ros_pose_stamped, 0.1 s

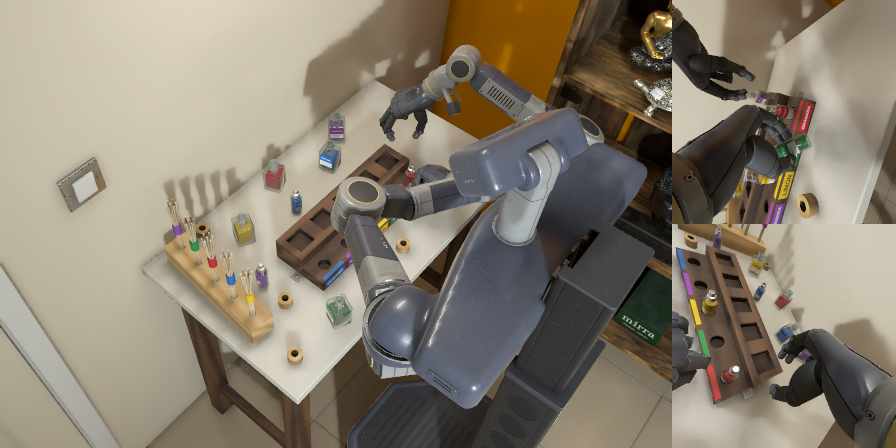R 461 -340 144, 0 0 -100, 76 65 0, 42, tips 14 18 124, 24 75 125, 6 75 125, -10 40 66, -22 40 59. L 334 -255 76, 30 29 -91, -82 57 -8, 22, tips 15 -28 124, 24 -65 125, 6 -64 126, -10 -43 56, -22 -42 51. Base. Camera -169 692 1382, 38 -47 -80, -77 -64 1
right_pose: {position: {x: 0.4612, y: -0.3403, z: 0.1441}, orientation: {x: -0.421, y: -0.907, z: -0.001, w: 0.000}}
right_gripper: {position: 0.0418}
right_thumb: {thumb_x: 0.0145, thumb_y: 0.0182, thumb_z: 0.1245}
right_index: {index_x: 0.0236, index_y: 0.0749, index_z: 0.1253}
right_middle: {middle_x: 0.0064, middle_y: 0.0751, middle_z: 0.1248}
right_ring: {ring_x: -0.0095, ring_y: 0.0404, ring_z: 0.0661}
right_little: {little_x: -0.0217, little_y: 0.0396, little_z: 0.0592}
left_pose: {position: {x: 0.3344, y: -0.2553, z: 0.0762}, orientation: {x: -0.459, y: 0.862, z: 0.062, w: 0.205}}
left_gripper: {position: 0.0220}
left_thumb: {thumb_x: 0.0152, thumb_y: -0.0275, thumb_z: 0.1242}
left_index: {index_x: 0.0240, index_y: -0.0646, index_z: 0.1255}
left_middle: {middle_x: 0.0059, middle_y: -0.0644, middle_z: 0.1257}
left_ring: {ring_x: -0.0100, ring_y: -0.0427, ring_z: 0.0559}
left_little: {little_x: -0.0219, little_y: -0.0417, little_z: 0.0506}
base: {forward: 0.0000, left: 0.0000, turn_left: 0.000}

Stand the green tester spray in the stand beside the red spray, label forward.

right_pose: {position: {x: 0.4615, y: -0.3400, z: 0.1444}, orientation: {x: -0.421, y: -0.907, z: -0.001, w: 0.000}}
right_gripper: {position: 0.0416}
right_thumb: {thumb_x: 0.0146, thumb_y: 0.0185, thumb_z: 0.1245}
right_index: {index_x: 0.0236, index_y: 0.0746, index_z: 0.1252}
right_middle: {middle_x: 0.0064, middle_y: 0.0743, middle_z: 0.1248}
right_ring: {ring_x: -0.0095, ring_y: 0.0403, ring_z: 0.0661}
right_little: {little_x: -0.0215, little_y: 0.0396, little_z: 0.0592}
left_pose: {position: {x: 0.3517, y: -0.2445, z: 0.0848}, orientation: {x: -0.338, y: 0.879, z: 0.095, w: 0.324}}
left_gripper: {position: 0.0069}
left_thumb: {thumb_x: 0.0160, thumb_y: -0.0393, thumb_z: 0.1214}
left_index: {index_x: 0.0228, index_y: -0.0607, index_z: 0.1235}
left_middle: {middle_x: 0.0056, middle_y: -0.0577, middle_z: 0.1235}
left_ring: {ring_x: -0.0101, ring_y: -0.0433, ring_z: 0.0557}
left_little: {little_x: -0.0216, little_y: -0.0418, little_z: 0.0503}
base: {forward: -0.0002, left: 0.0001, turn_left: 0.000}
